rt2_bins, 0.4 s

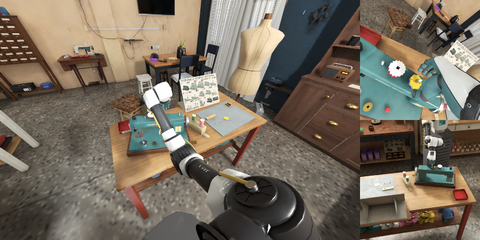R 610 -363 232, 0 -1 -100, 87 -49 0, 54, tips 15 13 124, 21 81 125, 4 81 125, -12 82 122, -28 84 110. Base. Head -39 38. Camera 76 -58 682, 58 -49 -64, -63 -77 2

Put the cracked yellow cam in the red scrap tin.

0 128 128 118 128 128 128 171 128 137 128 128 119 128 128 119 128 128 119 128 128 121 128 128 128 128 128 128
